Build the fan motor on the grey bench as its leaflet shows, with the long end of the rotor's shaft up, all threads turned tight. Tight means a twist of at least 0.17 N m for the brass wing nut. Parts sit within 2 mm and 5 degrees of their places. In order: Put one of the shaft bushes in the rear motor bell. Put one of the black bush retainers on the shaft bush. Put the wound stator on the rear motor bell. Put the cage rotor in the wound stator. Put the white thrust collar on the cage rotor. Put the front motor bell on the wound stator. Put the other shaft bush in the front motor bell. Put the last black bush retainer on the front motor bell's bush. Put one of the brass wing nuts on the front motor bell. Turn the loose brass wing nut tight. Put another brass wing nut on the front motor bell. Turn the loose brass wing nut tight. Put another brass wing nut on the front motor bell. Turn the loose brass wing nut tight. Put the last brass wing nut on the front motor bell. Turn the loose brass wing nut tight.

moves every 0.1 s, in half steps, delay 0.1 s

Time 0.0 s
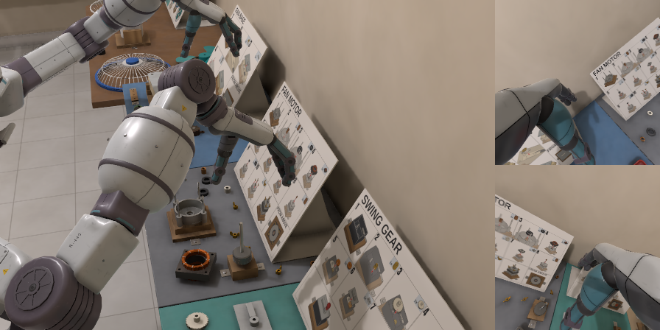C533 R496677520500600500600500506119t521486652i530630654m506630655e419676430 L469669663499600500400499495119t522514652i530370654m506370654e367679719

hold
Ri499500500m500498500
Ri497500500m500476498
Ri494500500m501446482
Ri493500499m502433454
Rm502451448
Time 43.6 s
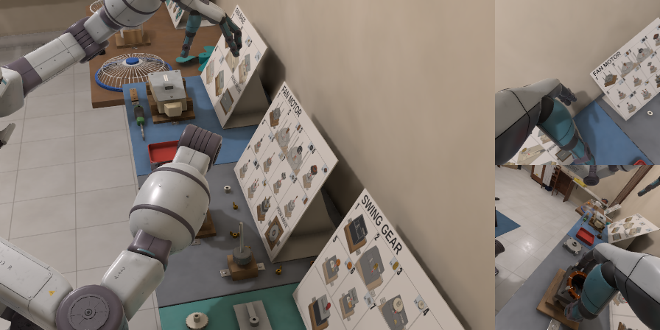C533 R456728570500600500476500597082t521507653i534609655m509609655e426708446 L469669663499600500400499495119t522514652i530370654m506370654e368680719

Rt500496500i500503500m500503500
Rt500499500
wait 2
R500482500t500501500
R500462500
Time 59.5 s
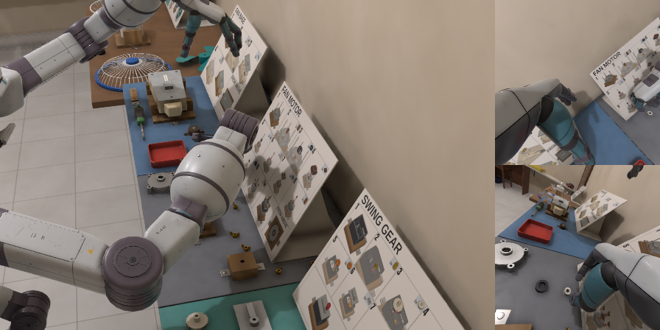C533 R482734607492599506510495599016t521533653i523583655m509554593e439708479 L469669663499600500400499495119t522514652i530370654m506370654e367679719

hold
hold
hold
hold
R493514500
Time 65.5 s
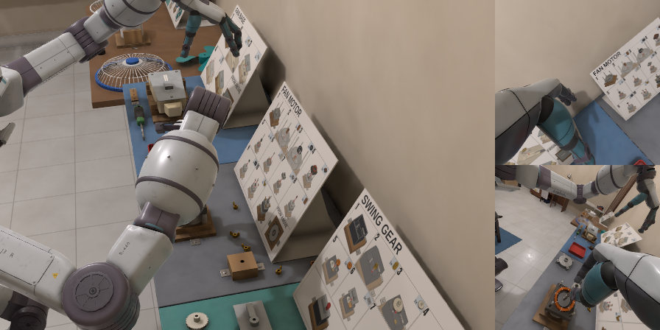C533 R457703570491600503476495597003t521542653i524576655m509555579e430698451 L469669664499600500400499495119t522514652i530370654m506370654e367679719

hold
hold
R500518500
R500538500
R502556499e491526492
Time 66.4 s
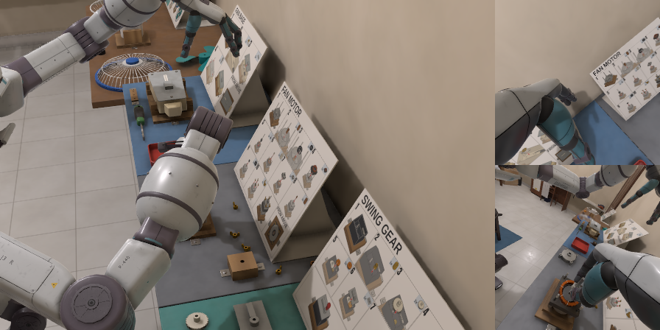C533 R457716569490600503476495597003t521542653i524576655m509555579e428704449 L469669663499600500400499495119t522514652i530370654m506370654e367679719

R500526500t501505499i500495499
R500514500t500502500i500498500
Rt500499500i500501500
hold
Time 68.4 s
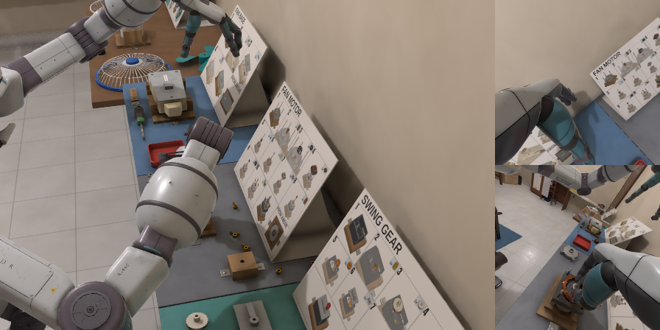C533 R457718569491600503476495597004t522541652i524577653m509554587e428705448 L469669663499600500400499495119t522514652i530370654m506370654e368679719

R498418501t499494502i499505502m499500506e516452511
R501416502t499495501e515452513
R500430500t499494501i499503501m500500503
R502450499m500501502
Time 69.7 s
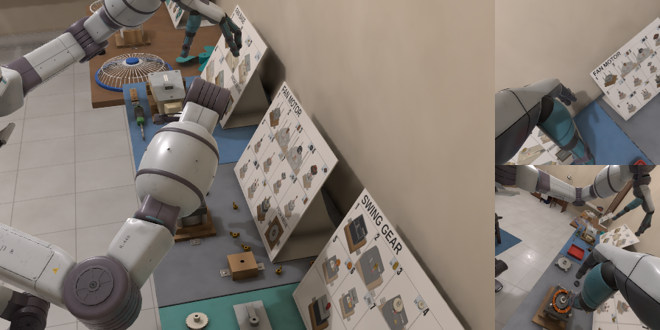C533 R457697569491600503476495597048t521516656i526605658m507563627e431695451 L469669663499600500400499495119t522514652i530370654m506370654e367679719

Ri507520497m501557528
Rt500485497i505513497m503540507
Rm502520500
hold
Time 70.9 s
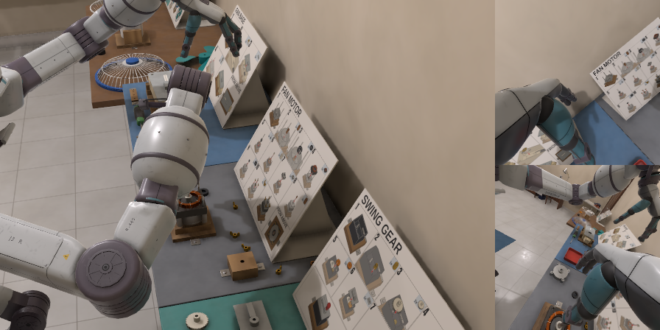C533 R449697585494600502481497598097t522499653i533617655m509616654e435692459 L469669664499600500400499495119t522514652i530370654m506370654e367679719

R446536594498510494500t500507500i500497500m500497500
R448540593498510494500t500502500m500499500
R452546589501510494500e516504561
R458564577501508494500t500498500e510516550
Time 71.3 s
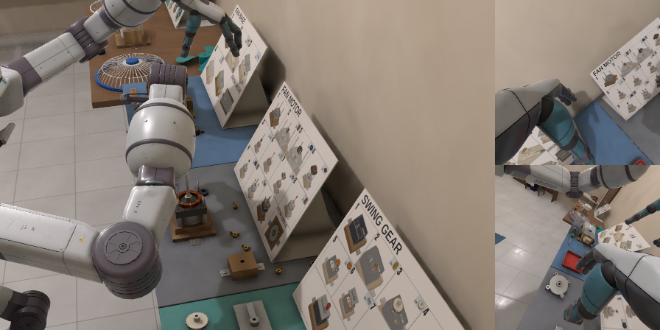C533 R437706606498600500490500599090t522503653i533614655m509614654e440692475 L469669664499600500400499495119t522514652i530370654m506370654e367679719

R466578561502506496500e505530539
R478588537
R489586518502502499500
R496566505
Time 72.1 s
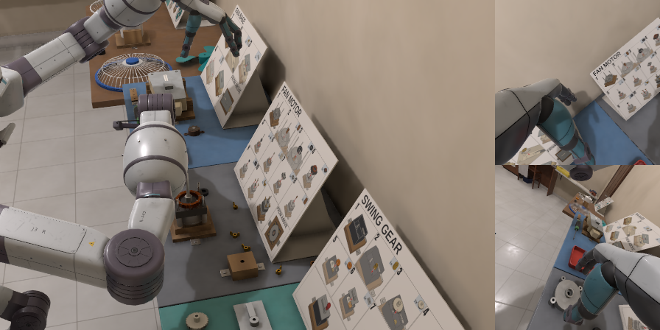C533 R432729616500600500493500600091t522503653i533614655m509614654e440704480 L469669663499600500400499495119t522514652i530370654m506370654e367679719

R502502499
hold
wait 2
R500520497500498500500
R502542496
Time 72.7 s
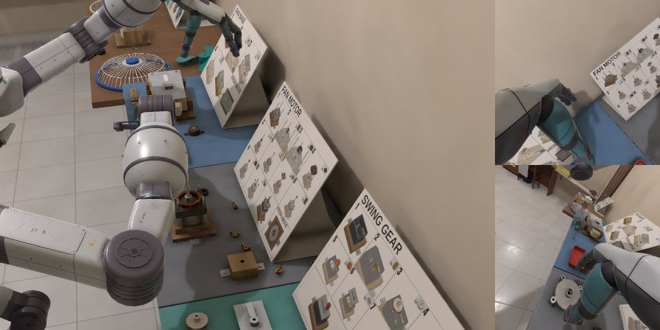C533 R433729616500600500493500600091t522503653i533614655m509614654e439704480 L469669663499600500400499495119t522514652i530370654m506370654e367679719

R502556496500498500500
R502552499e492522493
R500542500
R498530501
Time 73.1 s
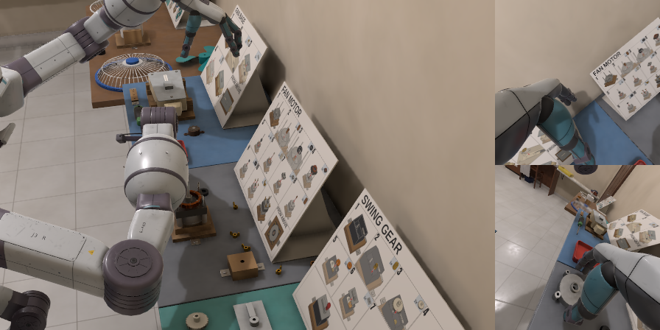C533 R433739615500600500491500600091t522503653i533614655m509614654e438710478 L469669663499600500400499495119t522514652i530370654m506370654e367679719

R497516500
hold
R500500500
Rt500502500i500498500m500498500
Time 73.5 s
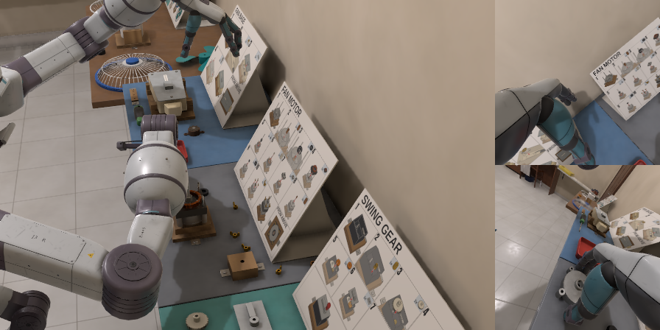C533 R433742615500600500491500600091t522503653i533614655m509613654e437711478 L469669663499600500400499495119t522514652i530370654m506370654e367679719

Rt500505500i500495500m500495500
Rm500495500
Rt500505500i500495500m500495500
Rt500505500i500495500m500495500
Ri500495500m500495500
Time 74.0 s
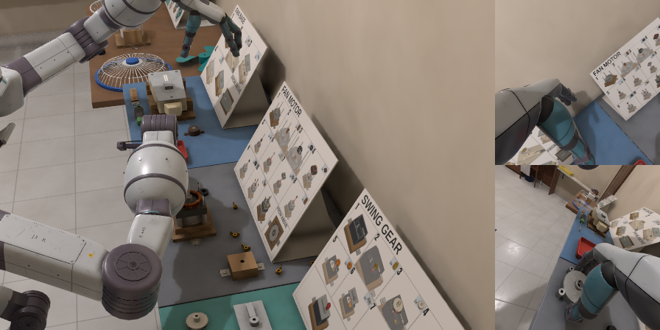C533 R433742615500600500491500600080t522508653i533608655m509608654e437711478 L469669663499600500400499495119t522514652i530370654m506370654e367679719

Rt500504500i500495500m500495500
Rt500504500i501495500m500495500
Rt500499500i500495500m500499500
Rt500506500i500498500m500498500
Rt500513499i499496500m500495499
Rt501520499i499493500m500492499
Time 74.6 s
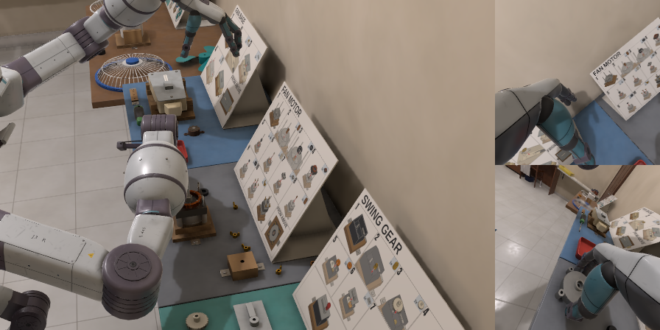C533 R433742615500600500491500600071t522512653i534603655m509603654e437711478 L469669663499600500400499495119t522514652i530370654m506370654e367679719

hold
Rt501519498i499490499m500490498
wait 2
R500478500
R502454499
R500430500
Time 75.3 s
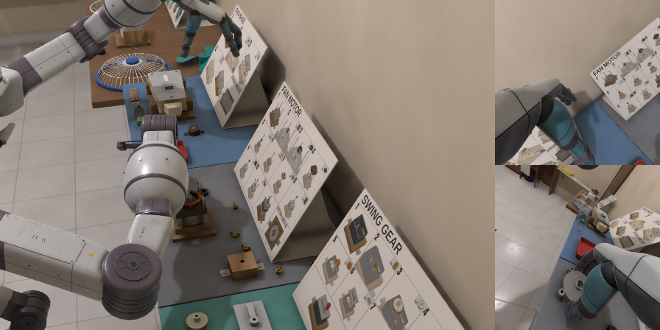C533 R433740615500600500491500600069t522513653i533602654m509602654e438709478 L469669663499600500400499495119t522514652i530370654m506370654e367679719

R500420500
R503416498e513448507
R507416492e511446502
R513420480
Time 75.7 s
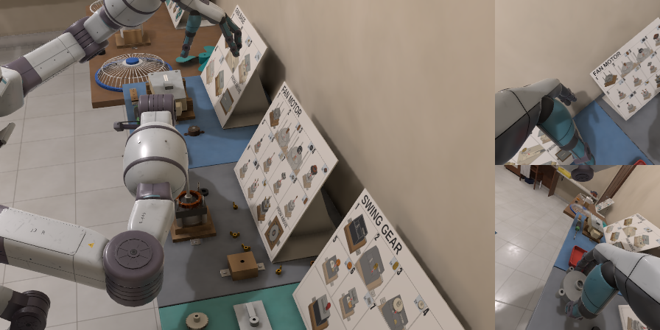C533 R433726615500600500491500600069t522513653i533602654m509602654e440702480 L469669663499600500400499495119t522514652i530370654m506370654e367679719

R519424465498498501500
R531430441498494501500
R541436421500490500500
R550446407500490500500e482480431
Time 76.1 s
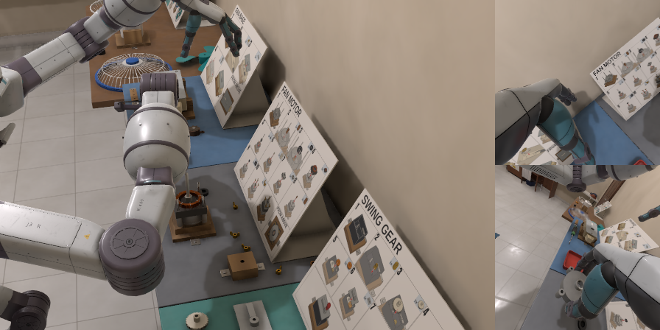C533 R438709606500600500489500599069t522513653i533602654m509602654e439693472 L469669664499600500400499495119t522514652i530370654m506370654e367679719

R553454402500490500500e479484430
R555458400498490501500e479486433
R553460402498490501500e479490440
R553464404498490501500e479488446
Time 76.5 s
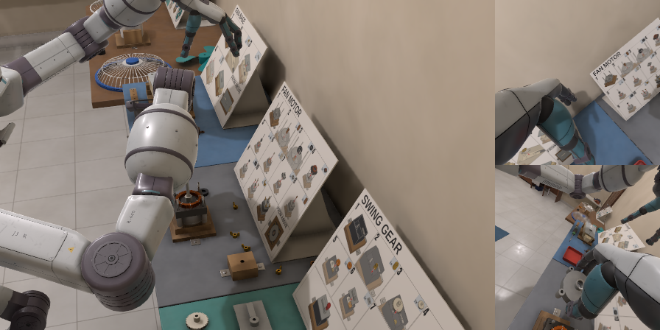C533 R448700586500600501481499598069t522513653i533602654m509602654e435691459 L469669663500600500400499495119t522514652i530370654m506370654e367680719

R548472411498490501500
R534496436
R519520465
R507526490
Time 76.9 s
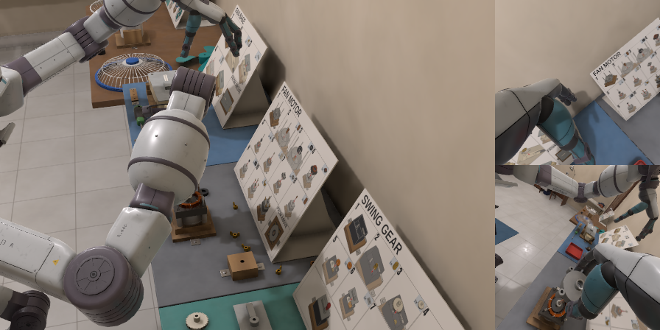C533 R456696571500600501476499597069t522513653i533602654m509602654e432691451 L469669663500600500400500495119t522514652i530370654m506370654e367679719

R503516498
hold
R500502500
hold
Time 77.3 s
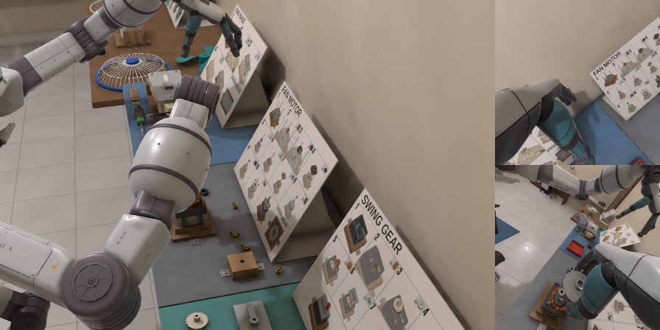C533 R457699570500600500476500597069t522513653i533602654m509602654e431692451 L469669664499600500400499495119t522514652i530370654m506370654e367679719

hold
hold
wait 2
R499516498500498500500
R500532497
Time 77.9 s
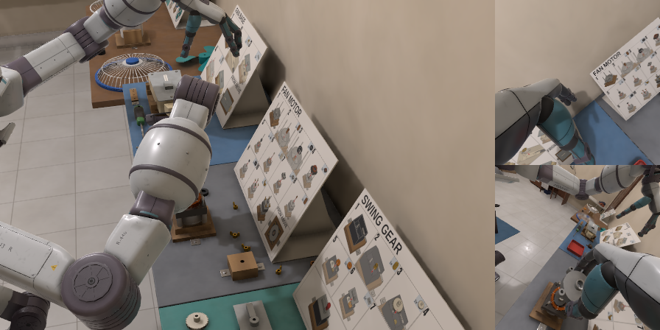C533 R457700570500600500476500597069t522513653i533602654m509602654e431693451 L469669663499600500400499495119t522514652i530370654m506370654e367679719

R500538497
R500532497
R500526500
R500526500e495508494
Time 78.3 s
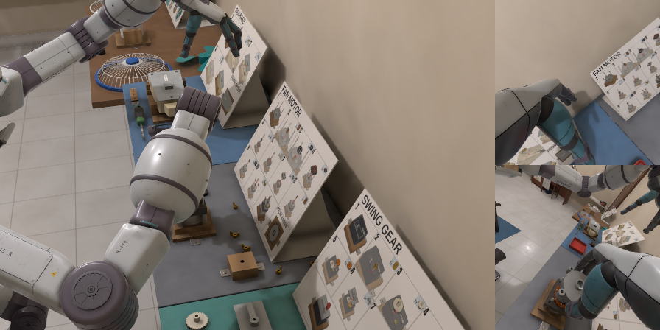C533 R457707570500600500476500597069t522513653i533602654m509602654e430697449 L469669663499600500400499495119t522514652i530370654m506370654e367679719

R498532501e494510492
R500538500
R500536500
R500524500
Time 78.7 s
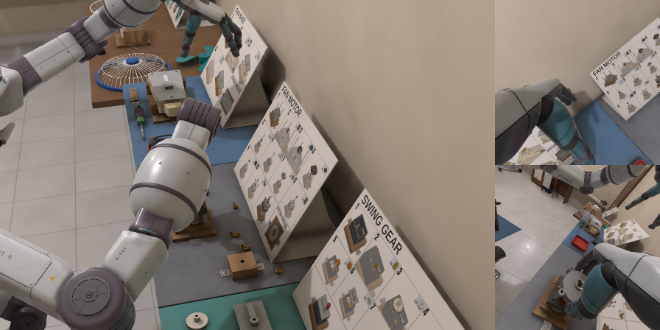C533 R457714570500600500476500597069t522513653i533602654m509602654e429700448 L469669663499600500400499495119t522514652i530370654m506370654e367679719

R499516498
R499512498
hold
hold
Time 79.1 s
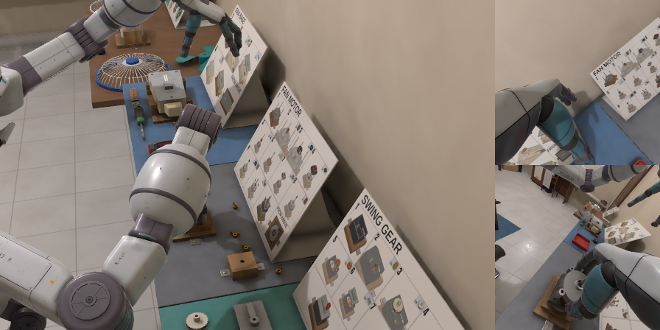C533 R457716570500600500476500597069t521513653i533602654m509602654e428701448 L469669664499600500400499495119t522514652i530370654m506370654e367679719

hold
R500500500
hold
R499508498
R499522498
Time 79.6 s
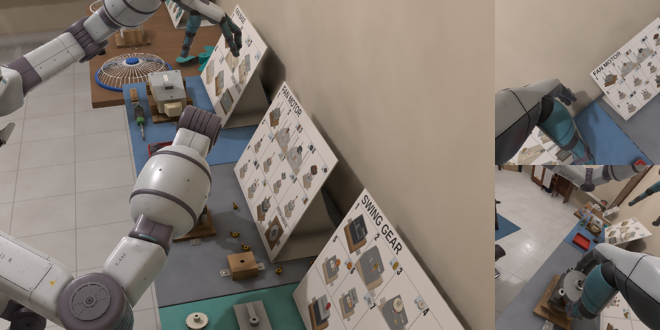C533 R457717570500600500476500597069t521513653i533602654m509602654e428702448 L469669663499600500400499495119t522514652i530370654m506370654e367679719

R500532497
R500528497
R500520497t501509500i500495500m500495500
Rt500499500i500499500m500499500
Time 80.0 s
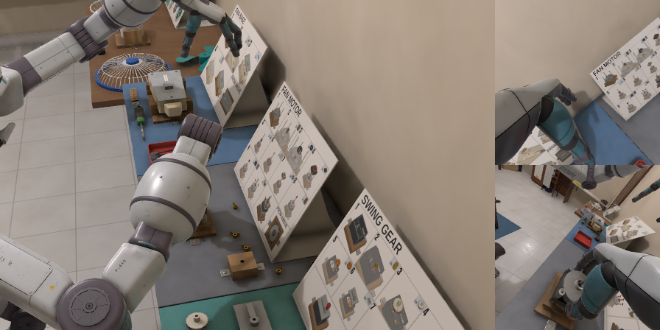C533 R457722570500600500476500597069t521513653i533603654m509603654e427705447 L469669664499600500400499495119t522514652i530370654m506370654e367679719

Ri500501500m500501500
Rt500499500
Ri500501500m500501500
R500500500t500499500i500501500
Rt500495500i500504500m500504500
Rt500493500i500508500m500508500
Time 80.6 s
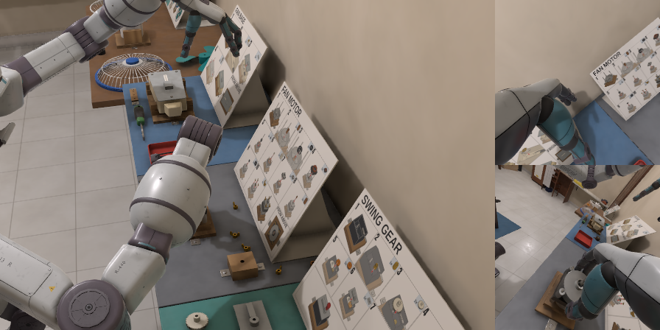C533 R457723570500600500476500597075t521510653i533606654m509606654e427705447 L469669663499600500400499495119t522514652i530370654m506370654e367679719

Rt500495500i500505500m500507500
Rm500503500
Rm500499500
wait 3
R500482500
R500462500
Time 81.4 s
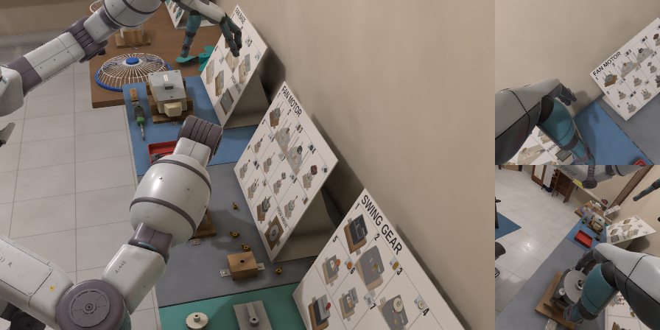C533 R457723570500600500476500597086t521505653i533611654m509611654e427705447 L469669663499600500400499495119t522514652i530370654m506370654e367679719

R500438500e512464506
R500426500e513456507
R500420500e514456512
R500426500e513460513
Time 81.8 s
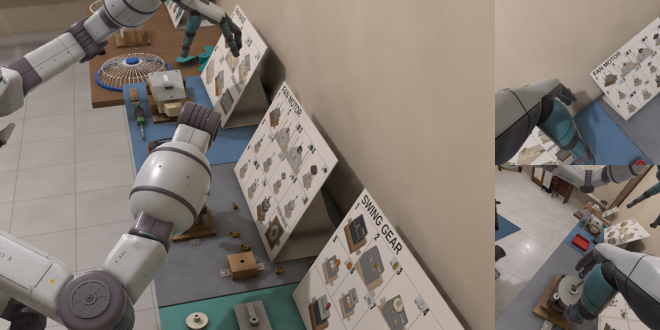C533 R457710570500600500476500597085t521505653i533611654m509611654e430697449 L469669663499600500400499495119t522514652i530370654m506370654e367679719

R500446503e510470510
R501464502
R500482500
R502490499
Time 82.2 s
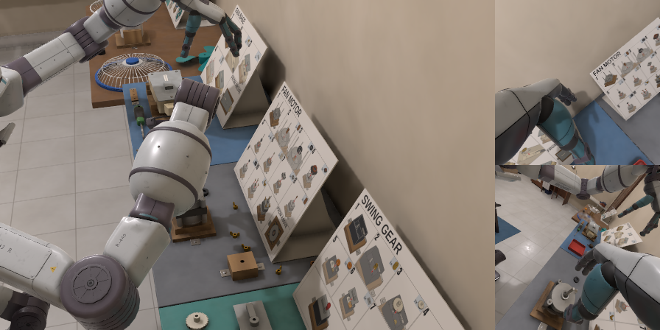C533 R457700570500600500475500597085t521505653i533611654m509611654e431692450 L469669664499600500400499495119t522514652i530370654m506370654e367679719

hold
hold
R500500500
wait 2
Rt500499500i500501500m500499500
Rt500495501i497506501m499486498
Rt500489500i493508501m498459478
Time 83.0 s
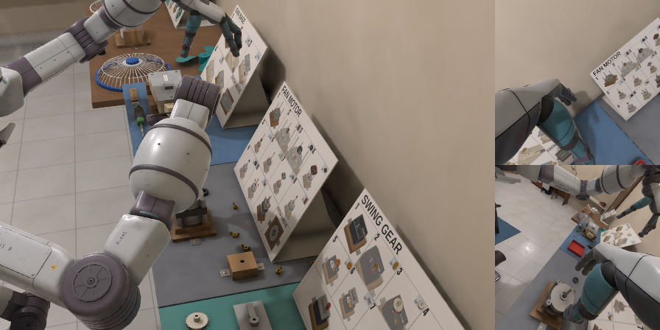C533 R457699570500600500476500597086t521505653i533612654m509610654e431692450 L469669663499600500400499495119t522514652i530370654m506370654e367679719

Rt500486499i492514499m499450455
Rt500487499i492512498m501461449
Rt500491499i494509498m502483465
Rm501495485
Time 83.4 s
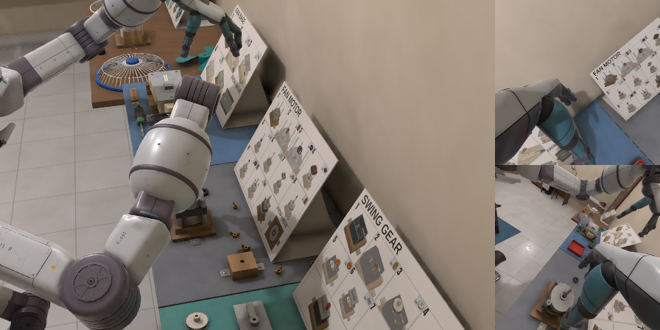C533 R457699570500600500476500597083t521489652i524628654m508556606e431692450 L469669663499600500400499495119t522514652i530370654m506370654e367679719

Rm500499493
Rm500500495
R503498488500504500500t500505501i500497501
R509494463500514500500t500509501i500493501
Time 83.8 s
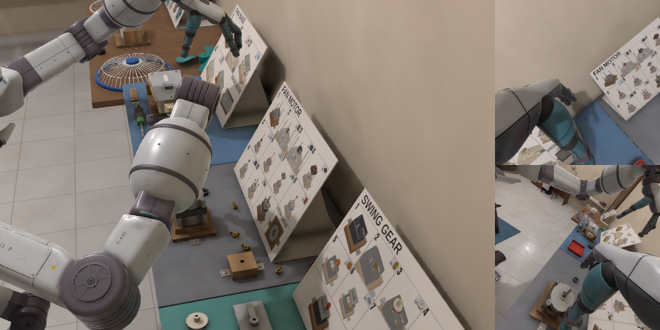C533 R457699570500600500476500597084t521486652i522628653m508554594e431692450 L469669663499600500400499495119t522514652i530370654m506370654e367679719

R516490432503524500500t500511501i500490501
R521486409503534500500t500512501i500490500e450492415
R524484396504538502500i500491500e440488405
R526482392501540502500i500490500
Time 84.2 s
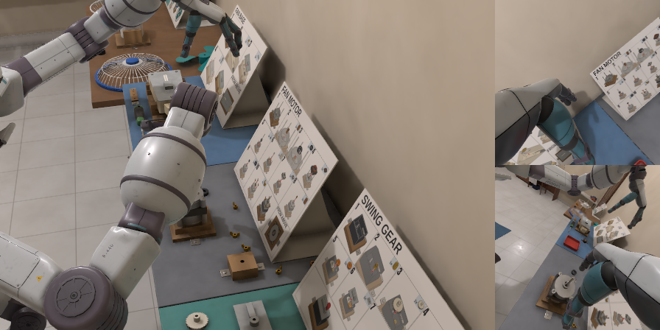C533 R460697556500600501494499600064t521501656i522616655m508554594e422691434 L469669663499600500400499495119t522514652i530370654m506370654e367679719

R527482394501540502500t500501498i500489500
R527482394501542502500t500504499i500489500
R528484395504542502500t500508500i500489500
R531484399503540500500t500510500i500489500e435486434
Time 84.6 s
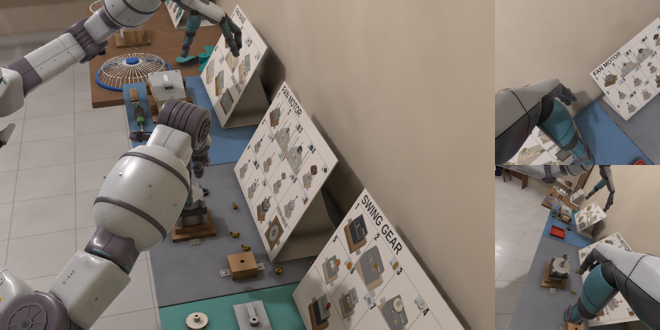C533 R466693534499600503523497597053t522505653i522602655m508554594e408689419 L469669664500600500400499495119t522514652i530370654m506370654e367680719

R538484411501540502500t500511500i500489500e446480448
R548482431501540502500t500511500i501489500
R564484456501540502500t500511500i501489500
R578486481501540502500t500510500i501495500
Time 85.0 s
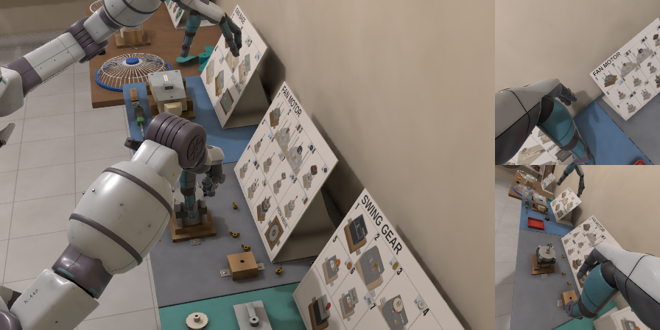C533 R474690518499600506549495587033t521518653i522589655m509554593e401686411 L469669663500600500400500495119t522514652i530370654m506370654e367679719

R591486501502540499500t500510500i500495500
R601486516502542499500t500510500i500497500e547482542
R605484526502542499500t500501500m500500499e553478550
R606482530502542499500t501508498i502489498m500500497e555478556
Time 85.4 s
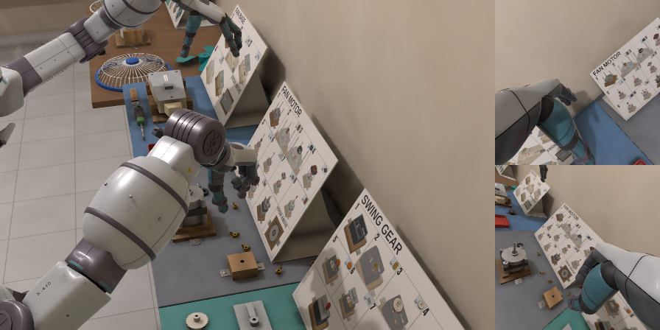C533 R493687518499600508572495569018t521530653i523583655m509554593e409683419 L469669663499600500400499495119t522514652i530370654m506370654e368679719

R606484530502540499500t500502500i500499500m500501500e559476564
R607486532502540499500t500504500i500502500
R603490530500542497500t500502500i499500500m500500501
R596500527500542497500t500502500i500502500
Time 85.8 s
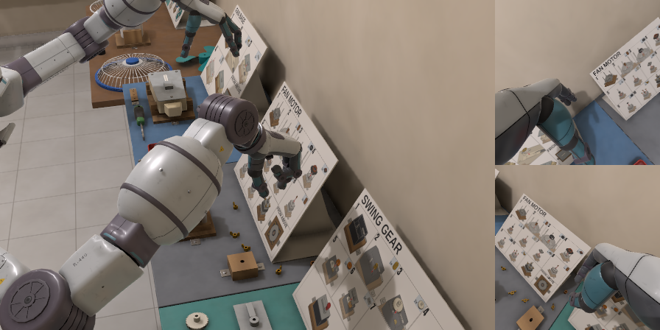C533 R514683523500600510588496546015t522533653i523580655m509555593e421679432 L469669663499600500400499495119t522514652i530370654m506370654e368679719

R581518524500536497500
R566546520500526497500e524508537
R545578513499514498500e512524519
R523602507e501540502
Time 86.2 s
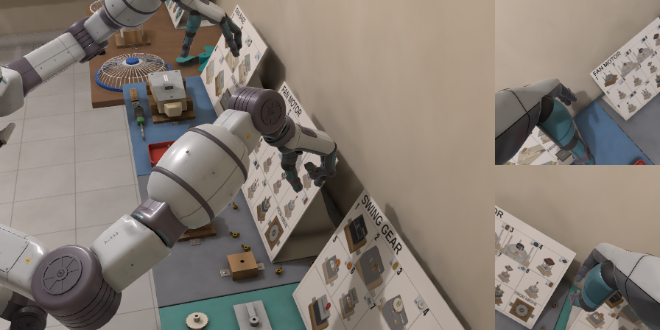C533 R530689527502599510597496525013t522535653i523581654m509554593e426680440 L469669664499600500400499495119t522514652i530370654m506370654e367679719

R508620504e490556487
R501622502e485558484
R498618501e485558487
R498610501e486552488
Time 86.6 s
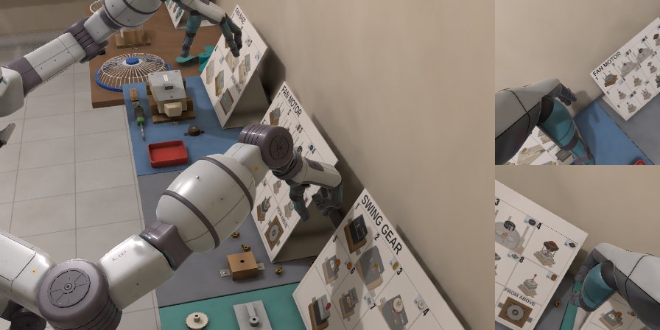C533 R532709528502600510597496524013t522535653i523581654m509554593e425688439 L469669663499600500400499495119t522514652i530370654m506370654e367679719

R498594501e488544491
R500568500e491532494
R500540500e496516498
R500520500
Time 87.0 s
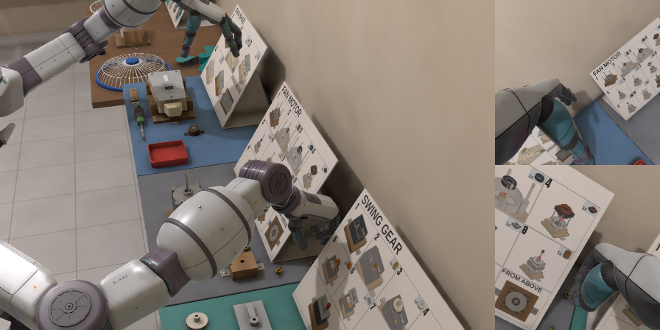C533 R532729528503599510597495525013t522535653i523581654m509554593e422698437 L469669663499600500400499495119t522514652i530370654m506370654e367679719

R498508501
hold
R500502500
hold
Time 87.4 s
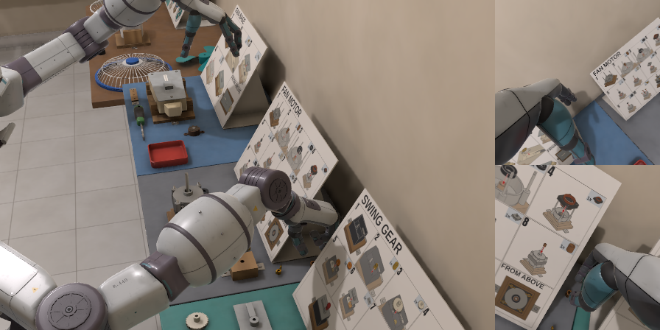C533 R531731528503599510597495525013t522535653i523581654m509554593e422698437 L469669663499600500400499495119t522514652i530370654m506370654e367679719

hold
hold
R500516503
R500534503
R501548502
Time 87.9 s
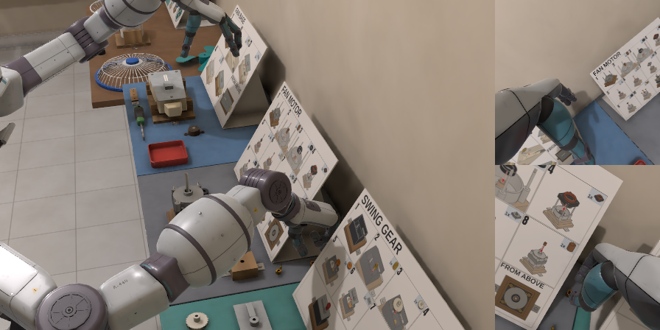C533 R531734528503599510597495525013t522535653i523581654m509554593e422700437 L469669663499600500400499495119t522514652i530370654m506370654e367679719

R502544499
R500534500
R498522501
R498512501
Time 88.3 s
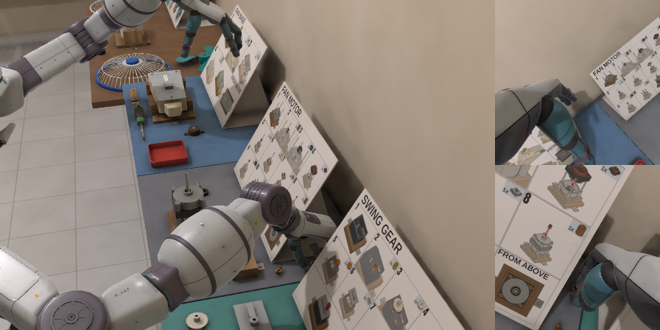C533 R532741528502599510597495525013t522535653i523581654m509554593e422703437 L469669663499600500400499495119t522514652i530370654m506370654e367679719

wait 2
Rt499501500
Rt500504500i500497500
Rt500504500
Rt500504500i500497500
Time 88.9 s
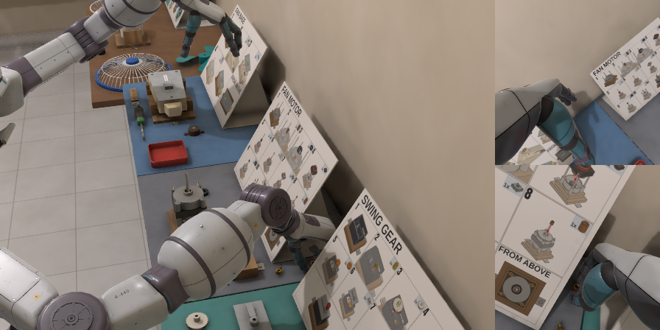C533 R532742528503599510597495525010t522537653i524580655m509554592e421703437 L469669663499600500400499495119t522514652i530370654m506370654e367679719

Rt499504500i500497500
Ri500497500
Rt500504500i500497500
Rt500504500i500496500
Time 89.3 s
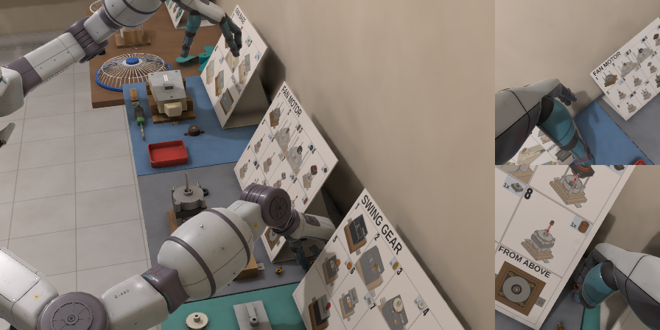C533 R532742528503599510597495525004t521541653i524576655m509554592e421703437 L469669663499600500400499495119t522514652i530370654m506370654e367679719

Rt500504500
Rt500500499i500499500
Rt501503499i501497499m500500498
Rm500499496
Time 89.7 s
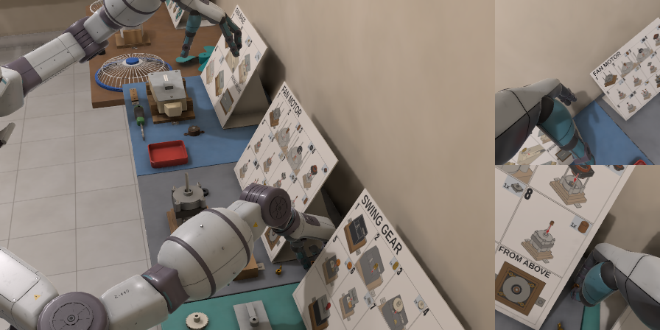C533 R532742528503599510597495525002t521542653i524575655m509554592e421703437 L469669663499600500400499495119t522514652i530370654m506370654e367679719

Rt501505499i501496499
Rm500500496
Rm500500496
Rt500504499m500500496
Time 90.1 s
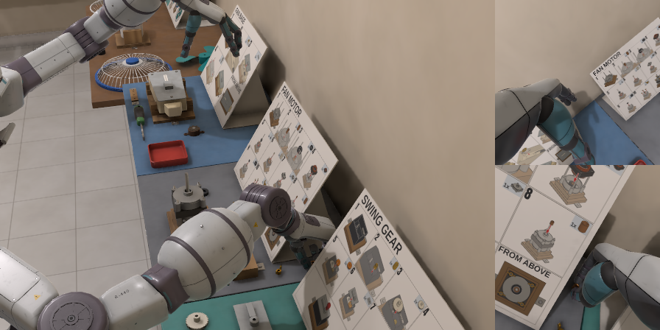C533 R532742528503599510597495525001t522543653i524575655m509554588e421703437 L469669663499600500400499495119t522514652i530370654m506370654e367679719

Rm500500497
hold
R496492498
R490476497t501504499m500501499
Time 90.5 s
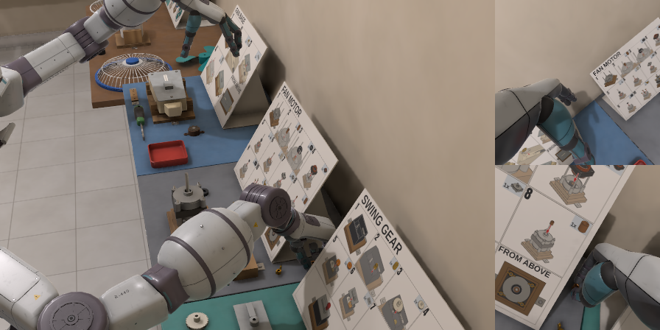C533 R532742528503599510597495525001t521543653i524575655m509554584e421703437 L469669663499600500400499495119t522514652i530370654m506370654e367679719

R470462493500498500500
R438460485500494500500e469480453
R409464476500492500500e451482432
R395464472500492500500e445480428
